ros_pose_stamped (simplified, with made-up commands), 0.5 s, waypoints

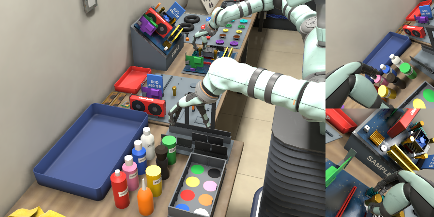R 603 -382 65, -1 0 -100, 97 -23 -1, 23, tips 13 21 104, 20 57 106, 6 57 105. L 424 407 234, -6 0 -100, -100 0 6, 81, tips 13 10 103, 18 -89 104, 3 -90 105. Base. Camera 216 1151 841, 30 -76 -58, -94 -34 -4
right_pose: {position: {x: 0.6031, y: -0.3822, z: 0.0653}, orientation: {x: -0.784, y: -0.621, z: 0.005, w: 0.002}}
right_gripper: {position: 0.0233}
right_thumb: {thumb_x: 0.0126, thumb_y: 0.0214, thumb_z: 0.1044}
right_index: {index_x: 0.0202, index_y: 0.0573, index_z: 0.1057}
right_middle: {middle_x: 0.0055, middle_y: 0.0572, middle_z: 0.1054}
left_pose: {position: {x: 0.4243, y: 0.4070, z: 0.2338}, orientation: {x: 0.709, y: -0.705, z: -0.020, w: 0.021}}
left_gripper: {position: 0.0806}
left_thumb: {thumb_x: 0.0127, thumb_y: 0.0103, thumb_z: 0.1033}
left_index: {index_x: 0.0178, index_y: -0.0890, index_z: 0.1043}
left_middle: {middle_x: 0.0034, middle_y: -0.0895, middle_z: 0.1053}
base: {forward: 0.0000, left: 0.0000, turn_left: 0.000}

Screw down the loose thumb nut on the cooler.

right_pose: {position: {x: 0.6022, y: -0.3842, z: 0.0657}, orientation: {x: -0.382, y: -0.924, z: 0.004, w: 0.000}}
right_gripper: {position: 0.0113}
right_thumb: {thumb_x: 0.0126, thumb_y: 0.0264, thumb_z: 0.1044}
right_index: {index_x: 0.0203, index_y: 0.0485, index_z: 0.1058}
right_middle: {middle_x: 0.0055, middle_y: 0.0503, middle_z: 0.1055}
left_pose: {position: {x: 0.4245, y: 0.4066, z: 0.2338}, orientation: {x: 0.709, y: -0.705, z: -0.021, w: 0.021}}
base: {forward: 0.0000, left: 0.0001, turn_left: 0.000}
